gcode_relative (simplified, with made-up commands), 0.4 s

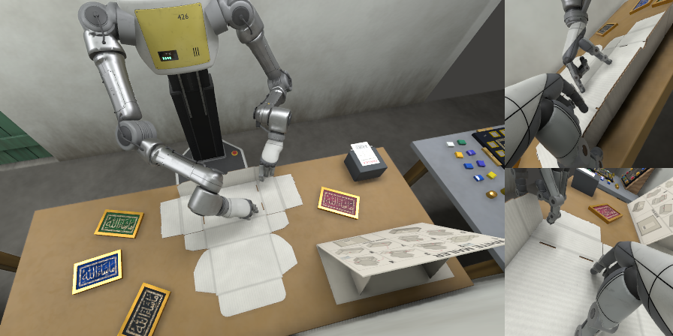R 667 104 15, -16 4 -99, 22 98 1, 73, tips 9 -11 133, 17 108 135, 7 47 80, -10 43 71. L 535 232 39, 17 -9 -98, -84 51 -19, 39, tips 13 -13 128, 16 -89 129, 6 -47 80, -11 -44 71. Base. Camera 1035 53 877, -53 14 -83, 25 97 0

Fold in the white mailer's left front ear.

T1 G91 G1 X0.0 Y0.0 Z0.0 A0.0 B0.0 C0.0 S57.6
T1 M100 (index) -0.9 -0.1 0.1
T2 G91 G1 X3.4 Y-0.2 Z-0.2 A0.0 B0.0 C-0.7 S39.0
